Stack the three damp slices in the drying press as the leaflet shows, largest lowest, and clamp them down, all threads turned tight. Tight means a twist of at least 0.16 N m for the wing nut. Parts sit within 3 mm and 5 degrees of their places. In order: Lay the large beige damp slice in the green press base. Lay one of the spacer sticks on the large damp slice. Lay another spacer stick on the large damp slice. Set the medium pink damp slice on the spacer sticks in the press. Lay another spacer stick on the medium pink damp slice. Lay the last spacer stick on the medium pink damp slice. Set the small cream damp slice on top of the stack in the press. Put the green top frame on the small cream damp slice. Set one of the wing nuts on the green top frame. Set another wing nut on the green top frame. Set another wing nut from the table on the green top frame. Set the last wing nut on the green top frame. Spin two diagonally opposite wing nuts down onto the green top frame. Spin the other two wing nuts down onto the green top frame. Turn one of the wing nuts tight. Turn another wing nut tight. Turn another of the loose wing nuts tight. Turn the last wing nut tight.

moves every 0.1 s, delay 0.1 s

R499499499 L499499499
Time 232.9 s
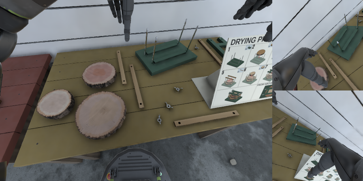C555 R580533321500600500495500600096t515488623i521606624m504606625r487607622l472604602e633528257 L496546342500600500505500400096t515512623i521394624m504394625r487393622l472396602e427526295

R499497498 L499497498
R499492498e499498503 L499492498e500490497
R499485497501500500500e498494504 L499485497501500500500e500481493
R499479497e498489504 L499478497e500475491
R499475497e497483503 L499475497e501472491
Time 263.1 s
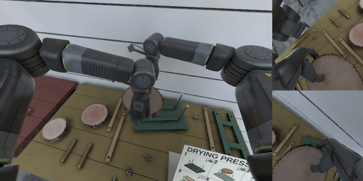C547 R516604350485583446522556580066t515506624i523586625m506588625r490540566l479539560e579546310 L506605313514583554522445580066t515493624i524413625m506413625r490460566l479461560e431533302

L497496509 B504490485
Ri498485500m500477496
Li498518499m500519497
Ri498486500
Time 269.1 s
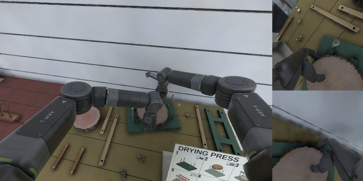C547 R539652362478584451536554576061t515506624i524582626m507582625r490540566l479539560e588570308 L522652324523584549535446577058t515493624i523420626m506420625r490460566l479461560e451576305

R498495501499500501500i500501500m500487497 L497495496i500499500m500501500
R499488502i500504500m500490498 L496489494i500498500m501499499
R500477502i501506499m500495498 L497478494i500497500m501498499
R500468502m500501500 L497469495i501495500m501495500
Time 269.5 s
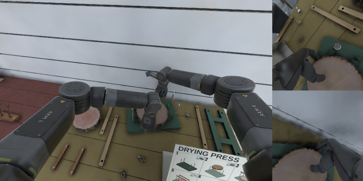C547 R539650362478584450535555576056t515506624i523582626m507573624r490540566l479539560e587570308 L521651323523584549534445576058t515493624i523420626m506421625r490460566l479461560e449576305

R499468501m499506501e503483502 L498469497i501494500m500493500
R499475500m499513502e502486501 L499476499m500494500
R500486499m500513501e500492502 L499486499m499496500
hold
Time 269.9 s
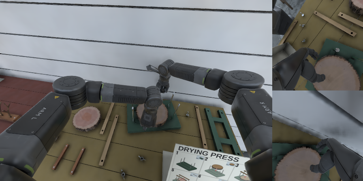C547 R539640364478584450535555576061t515506624i524587625m506578624r490540566l479539560e589564309 L520641322523583550534445576064t515493624i524414626m507415625r490460566l479461560e447571307

R499499499m500505500
hold
hold
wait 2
R498499499
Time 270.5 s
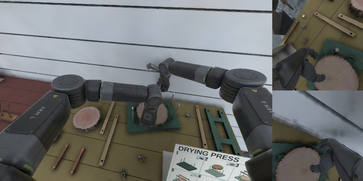C547 R539638364477583450535555576066t515506624i524587625m506587625r490540566l479539560e589563308 L520639322523584550534445576065t515493624i524413626m506413625r490460566l479461560e447570307

L498499499
hold
hold
hold
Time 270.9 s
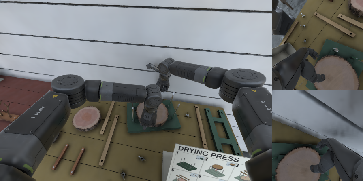C547 R539638364477583450535555576066t515506624i524587625m506587625r490540566l479539560e589563309 L520639322523584550534445576065t515493624i524413626m506413625r490460566l479461560e447570307

R502492496501497500500 L495493498499496500500t500497500i500501500m500502500
R507484493502493499500 L489486496497491500500t500494500i500504500m500505500
R515471488505487499500 L480474493495483500500
R521461484506483499500 L472465491493477501500i500504500m500504500
R527452480507479499500 L466456489491472501500t500497500i500501500e467481499
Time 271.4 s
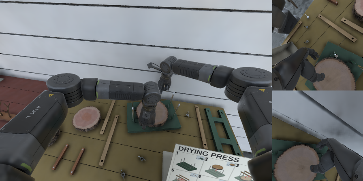C547 R542633361483585450528553580066t515506624i524587625m506587625r490540566l479539560e594560306 L516634320517585549525448582057t515489624i524416626m506417625r490460566l479461560e443568307

R531449477508476499500 L463452489490469500500t500489499i500505499m500505499r500500498l500500498e463479497
R536451475509474499500 L461453489489467500500t500498500i500501500m500501500r499500500l501500500e460480494
R539456472508474500500 L461461489489467500500t500502500i500501500l500500501e460485491
R543459470508475501500 L463479490489466499500r500500501l500500501
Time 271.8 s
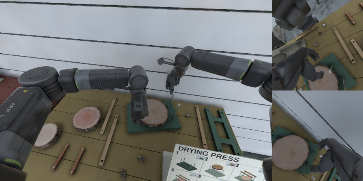C547 R555615354498591458502542591066t515506624i524587625m506587625r490540566l479539560e612551296 L502617316499591541489459591046t515482624i524420625m506421625r490460565l479461559e428560306

R546463468508475502500 L464500491489466497500
R547465467508475503500 L466524491490467495500
R546466468507474503500 L466541492491467494500
R543468470507476503500 L467552492492467494500
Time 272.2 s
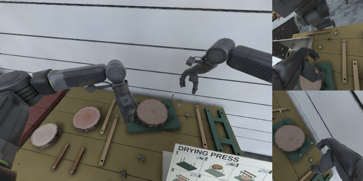C547 R574600343509595470469531590066t515506624i524587625m506587625r490540566l479539560e629548276 L487615312487596523447473581052t515487624i524419626m506420625r490460566l479461560e411563299

R538472474506479502500 L467555492493467493500e459528463
R529479480505485501500 L467555492494468491500e459526457
R519485486503489501500 L467555492495468490500e463523455
R509492493 L470551493496471491500
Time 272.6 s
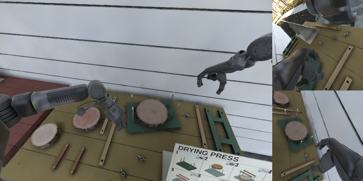C547 R590589333512598482444522580066t515506624i524587625m506587625r490540566l479539560e638549258 L474637308490599507415487551052t515487624i524419626m506420625r490460566l479461560e394574284

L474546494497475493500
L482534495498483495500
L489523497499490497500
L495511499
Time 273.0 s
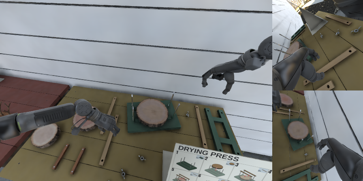C547 R593587332512598484440520577066t515506624i524587625m506587625r490540566l479539560e639550256 L465655306498600500402498519052t515487624i524419626m506420625r490460566l479461560e385581270

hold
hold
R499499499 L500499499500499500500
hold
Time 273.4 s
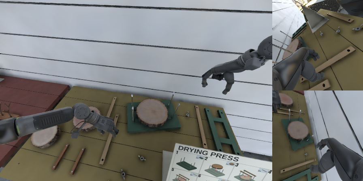C547 R592588332512598484440521577066t515506624i524587625m506587625r490540566l479539560e639550256 L464658305500600500401500516052t515487624i524419626m506420625r490460566l479461560e384582268

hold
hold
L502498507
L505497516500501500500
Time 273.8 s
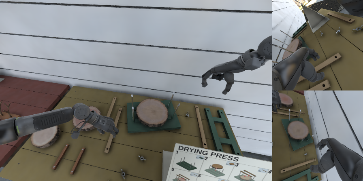C547 R592588332512598484440521577066t515506624i524587625m506587625r490540566l479539560e639550256 L464658305500600500401500515052t515487624i524419626m506420625r490460566l479461560e384582268

L508497526
L509499530
L507501526
L505501518501501499500e511502512
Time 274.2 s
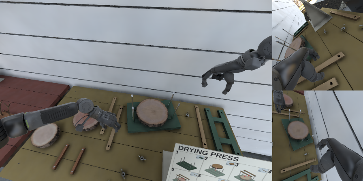C547 R592588332513598484440521577066t515506624i524587625m506587625r490540566l479539560e639550256 L467658314500600500401500515052t515487624i524419626m506420625r490460566l479461560e389584273

L503501509
hold
hold
hold
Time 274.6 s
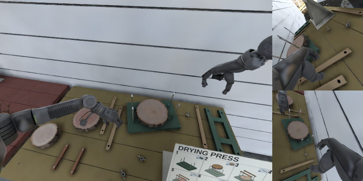C547 R592588332512598484440521577066t515506624i524587625m506587625r490540566l479539560e639550256 L468659319500600500401500516052t515487624i524419626m506420625r490460566l479461560e392585276

L499499502500499500500
L500498505
L501498507
L502498507
L502499506500500501500
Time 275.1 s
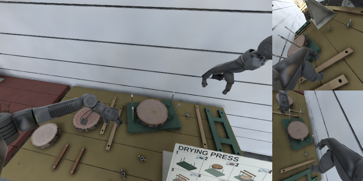C547 R592588332512598484440521577066t515506624i524587625m506587625r490540566l479539560e639550256 L468658321500600500401500516052t515487624i524419626m506420625r490460566l479461560e392585277

L501500505
hold
hold
hold
